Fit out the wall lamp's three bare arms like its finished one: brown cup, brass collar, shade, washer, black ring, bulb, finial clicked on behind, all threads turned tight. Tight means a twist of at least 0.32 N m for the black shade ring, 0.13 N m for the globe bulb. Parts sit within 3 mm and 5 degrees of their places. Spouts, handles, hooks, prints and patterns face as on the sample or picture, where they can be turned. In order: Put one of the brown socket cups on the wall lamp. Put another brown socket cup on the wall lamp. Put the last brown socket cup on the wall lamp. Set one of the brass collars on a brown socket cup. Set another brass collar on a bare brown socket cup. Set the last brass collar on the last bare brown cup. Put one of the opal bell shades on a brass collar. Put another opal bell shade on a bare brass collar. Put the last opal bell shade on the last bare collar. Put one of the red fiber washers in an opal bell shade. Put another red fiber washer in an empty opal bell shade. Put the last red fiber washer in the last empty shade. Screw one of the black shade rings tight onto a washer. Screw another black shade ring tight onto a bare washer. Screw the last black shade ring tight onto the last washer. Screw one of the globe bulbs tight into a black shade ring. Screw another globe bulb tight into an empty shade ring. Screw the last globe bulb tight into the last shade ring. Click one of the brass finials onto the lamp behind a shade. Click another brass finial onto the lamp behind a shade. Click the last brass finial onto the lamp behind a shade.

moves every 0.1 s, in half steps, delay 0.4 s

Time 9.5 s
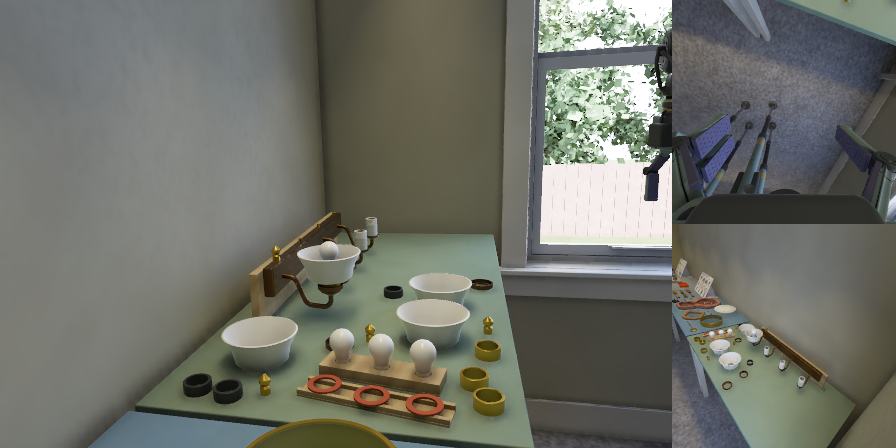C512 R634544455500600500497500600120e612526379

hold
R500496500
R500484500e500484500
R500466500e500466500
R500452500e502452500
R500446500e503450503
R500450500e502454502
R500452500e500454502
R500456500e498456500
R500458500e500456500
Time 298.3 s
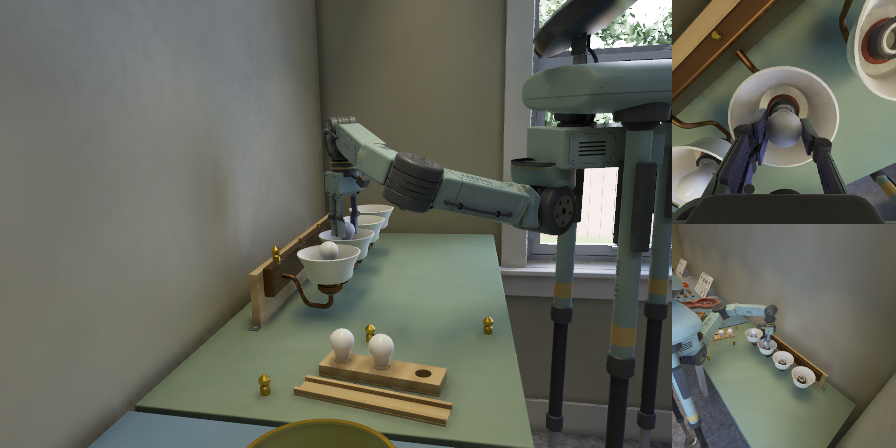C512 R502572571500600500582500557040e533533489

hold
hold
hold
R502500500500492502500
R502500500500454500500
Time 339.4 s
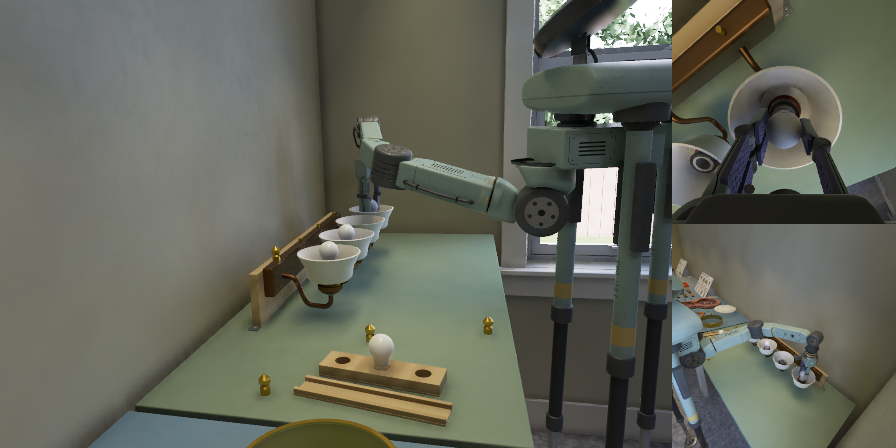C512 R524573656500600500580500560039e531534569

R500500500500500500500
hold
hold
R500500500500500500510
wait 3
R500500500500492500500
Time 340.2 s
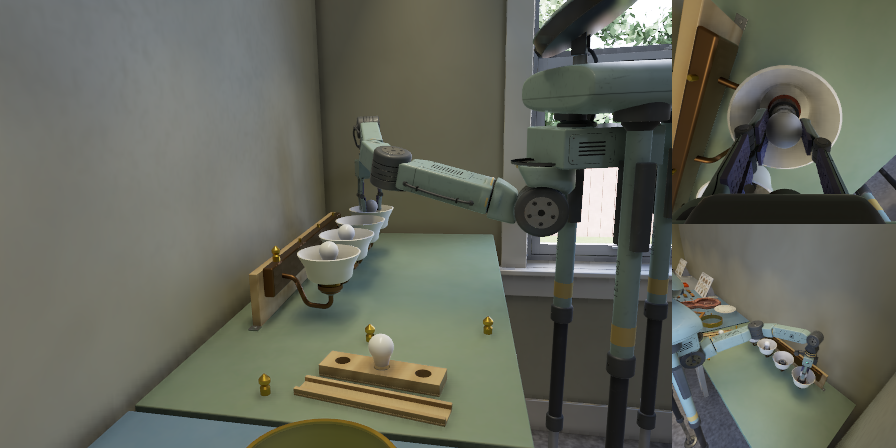C512 R524573656500600500598500522039e531535569

R500500500500454500500
R500500500500410500500
R500498500500386500500
R500498500500384500500
R500500500500384500500
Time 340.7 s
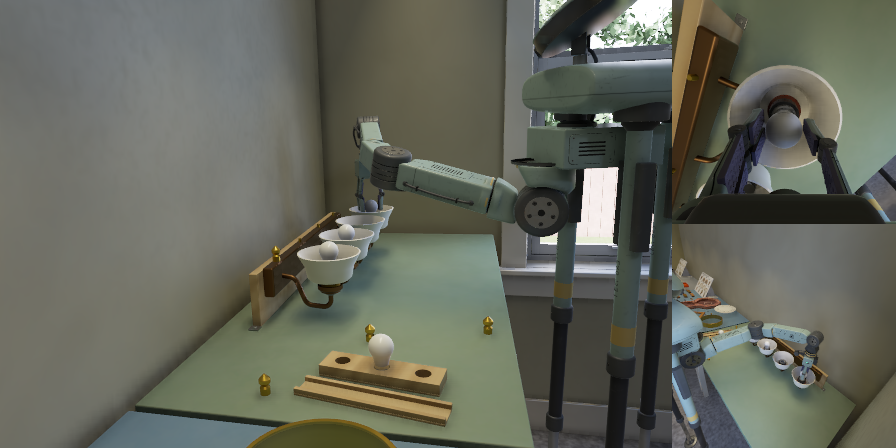C512 R524573656500600500597500524049e531535569

R500502500500384500500
R500500500500380500500
R500500500500380500500
R498500500500380500500
R500500500500382500500
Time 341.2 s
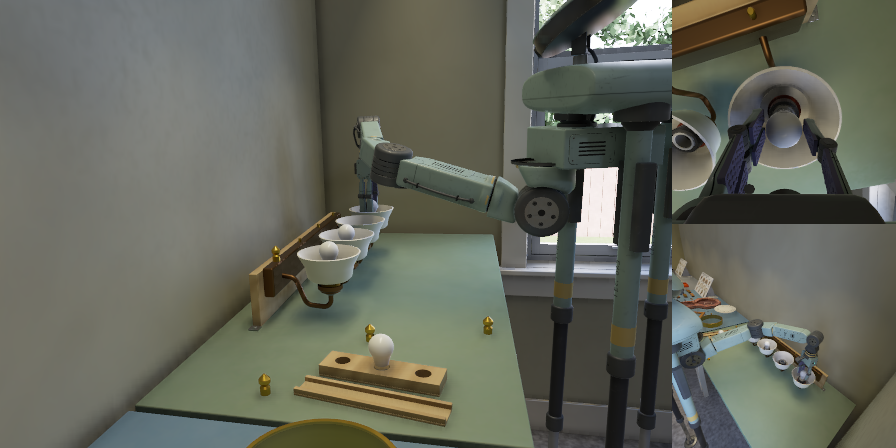C512 R524573656500600500541500591049e532532568

R500500500500380500500
R500498500500380500500
R500500500500382500500
R500500500500380500500
R500500500500384500500
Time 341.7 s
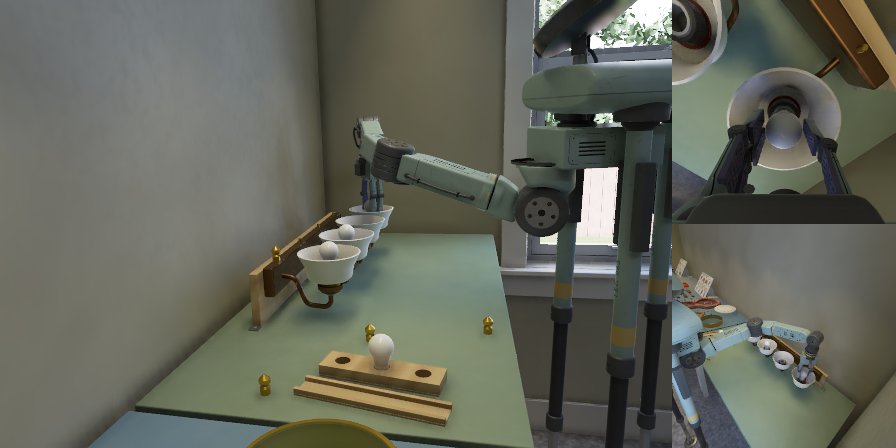C512 R524573656500600500441500581049e532530568

R500498500500380500500
R500500500500380500500
R500500500500382500500
R500500500500384500500
R500500500500380500500
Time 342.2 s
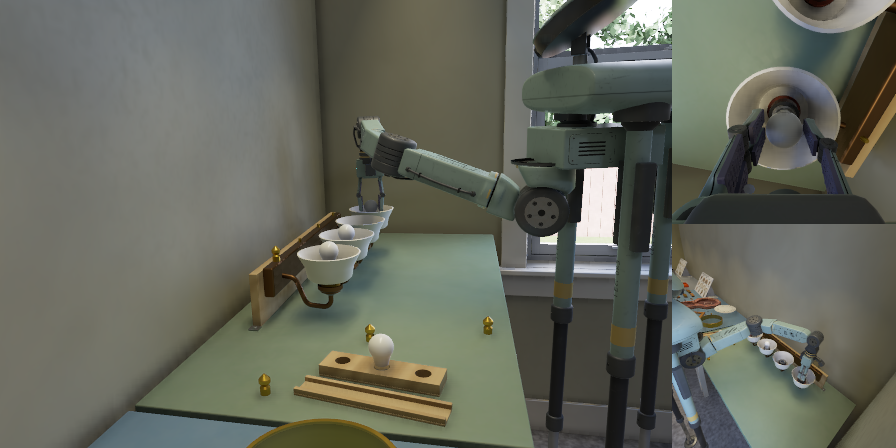C512 R524573656500600500400500490049e533526568

R500500500500380500500
R500500500500380500500e500496498
R500500500500382500500e496506499
R500500498500380500500
R500500500500382500500e500500500
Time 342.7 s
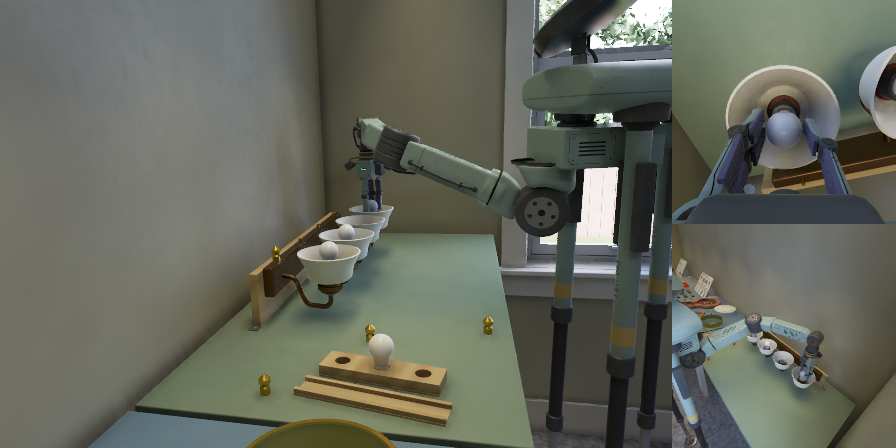C512 R524573656500600500458500409049e535522567

R500498500500384500500e500504502
R500502500500382500500
R500500500500388500500
R500500500500426500500
R500500500500470500500
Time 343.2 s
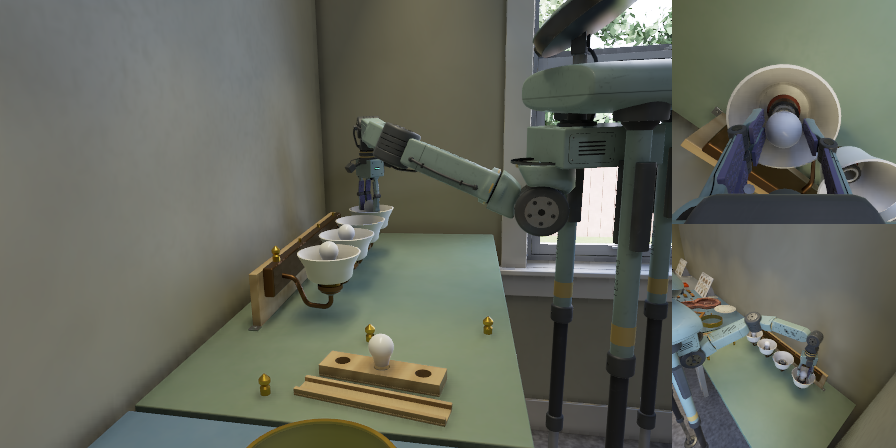C512 R524573656500600500558500419049e535521567

R500500500
R500500500500500500486
hold
R500500500
hold
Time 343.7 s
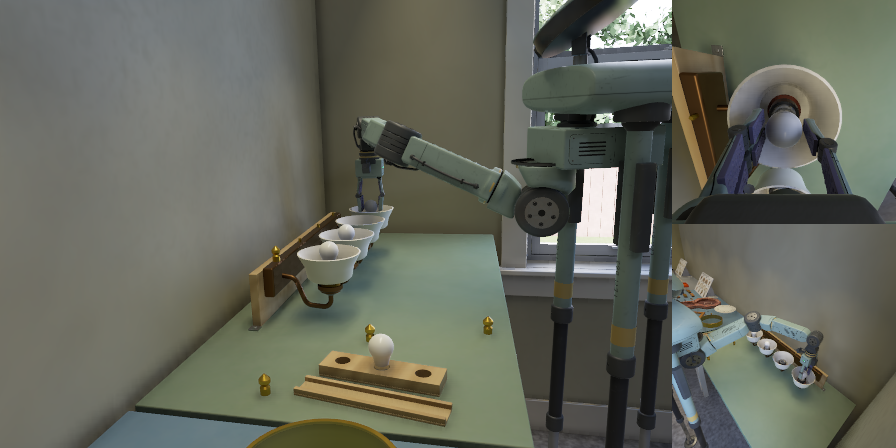C512 R524573656500600500598500479049e536520567

hold
hold
R500500500500508500495
R500500500500546500500
R500500500500590500500
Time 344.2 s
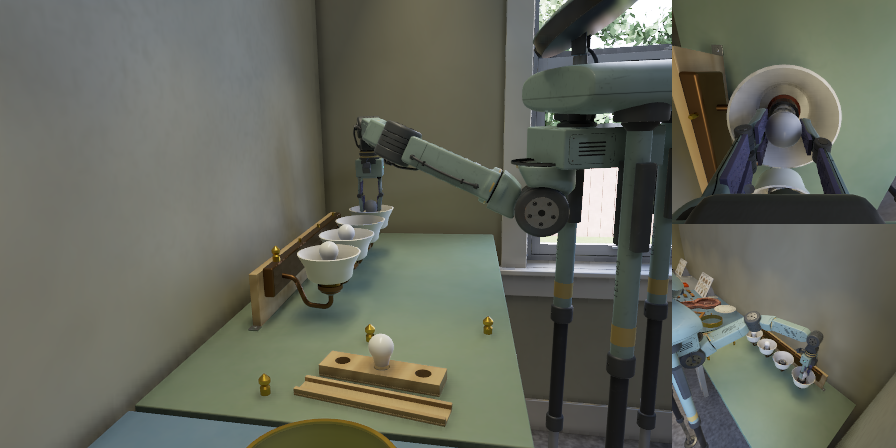C512 R524573656500600500598500479040e536520567

R500500500500612500500
R500500500500616500500
R500500500500616500500
R500500500500620500500
R500500500500620500500
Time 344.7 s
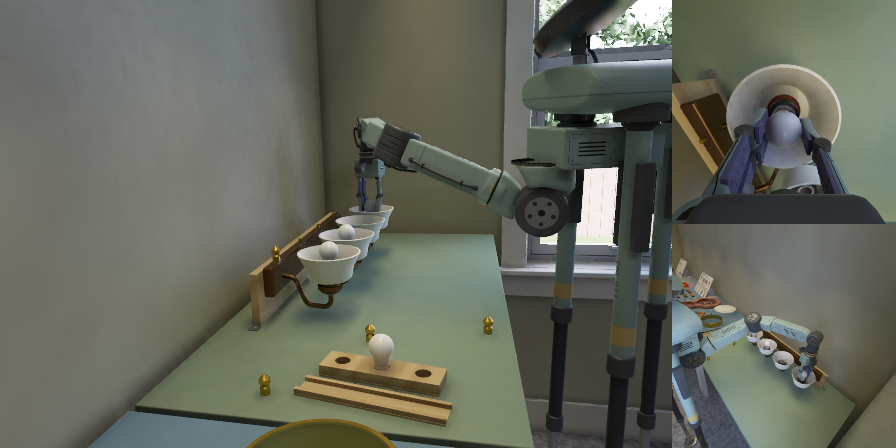C512 R524573656500600500581500441039e535521567

R500500500500620500500
R500500500500618500500
R500500500500620500500
R500500500500620500500
R502500500500620500500
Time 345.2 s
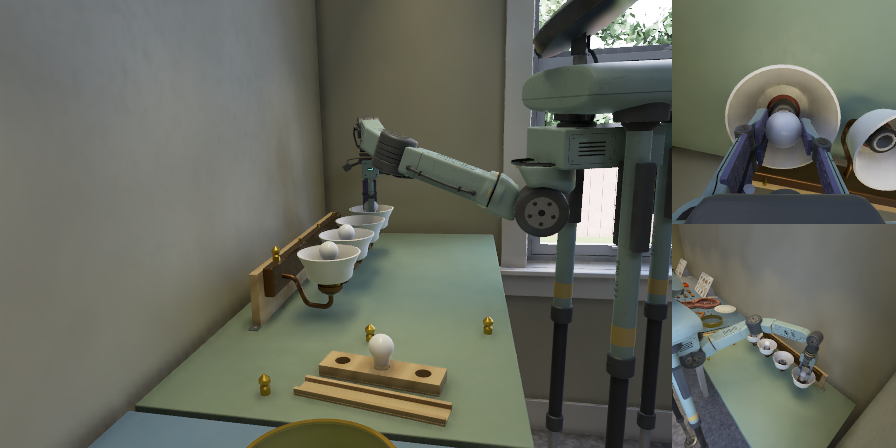C512 R524573656500600500491500400039e533526567

R502500500500616500500
R502500500500618500500
R500500500500618500500
R500500498500620500500
R500500498500620500500
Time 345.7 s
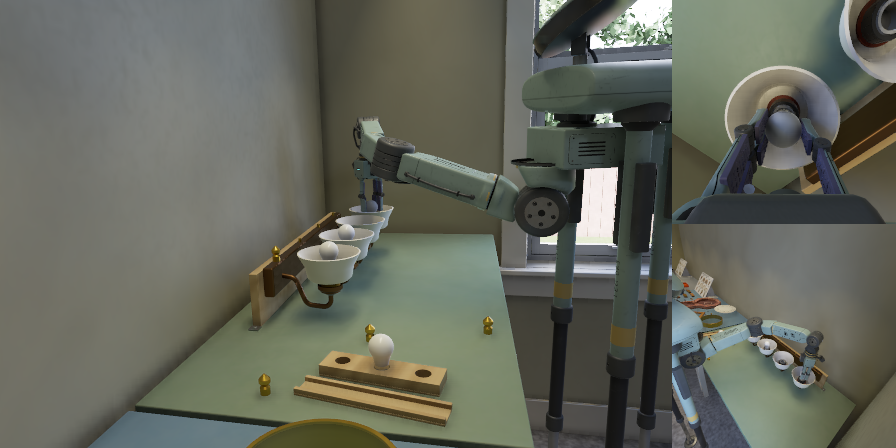C512 R524573656500600500409500458039e532529568

R500500498500618500500
R500500498500618500500
R500500498500620500500
R500500498500620500500
R500500498500616500500
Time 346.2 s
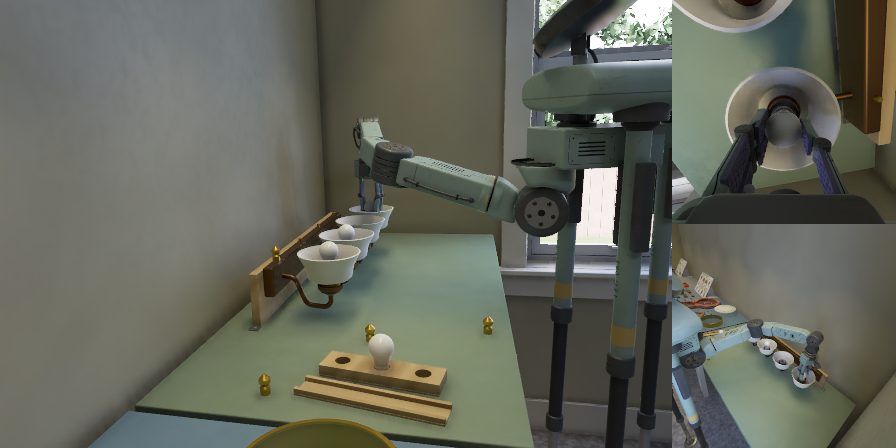C512 R524574656500600500418500557039e532532568

R500500498500618500500
R500500498500618500500e500494498
R498500498500618500500
R498500498500618500500
R498500500500620500500
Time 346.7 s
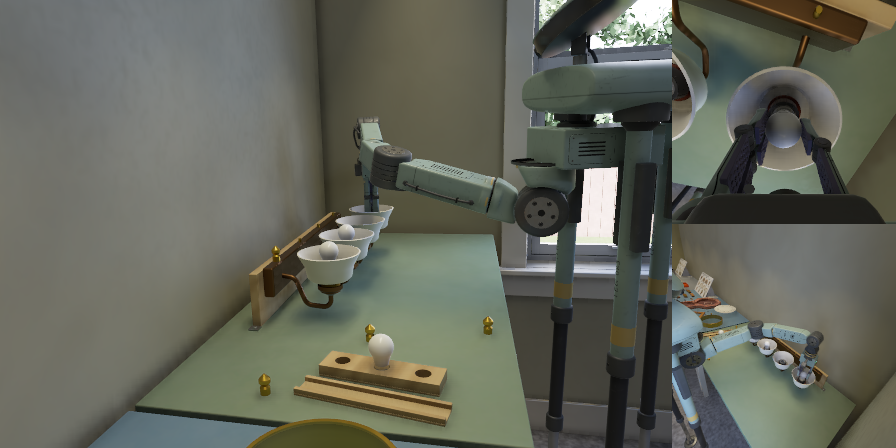C512 R524574656500600500508500600039e531534569

R498500500500614500500
R498500500500572500500
R498500500500530500500
hold
hold
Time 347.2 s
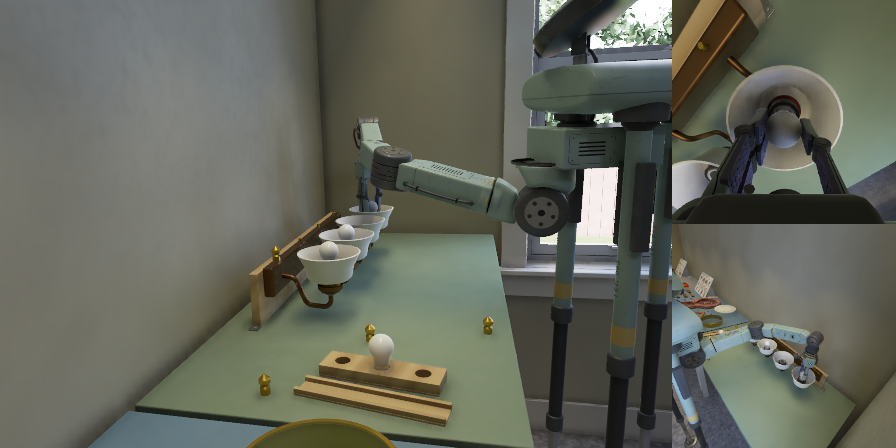C512 R524574656500600500590500543039e531535569

R498500500500498500510
hold
hold
hold
R502500500500492500500
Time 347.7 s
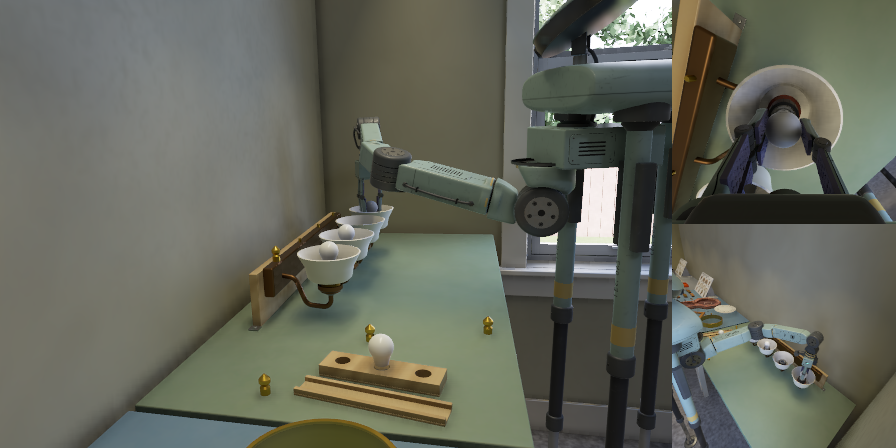C512 R524574656500600500598500521039e531535569

R502500500500454500500
R500500500500412500500
R500500500500388500500
R500500500500382500500
R500500500500382500500
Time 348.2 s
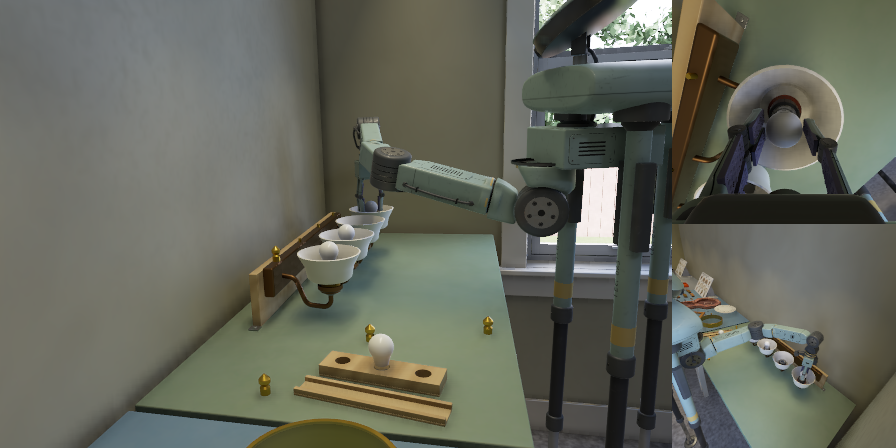C512 R524574656500600500596500526050e531535569

R498500500500380500500
R500500500500384500500
R500500500500384500500
R500500500500382500500
R500500500500384500500
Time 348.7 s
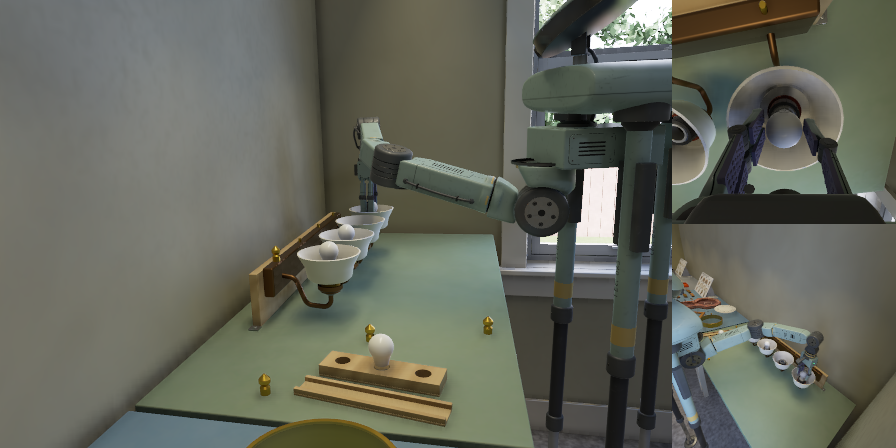C512 R524574656500600500531500595050e531533568

R500500500500384500500
R500500500500384500500
R500498500500384500500
R500500500500388500500
R500500500500428500500
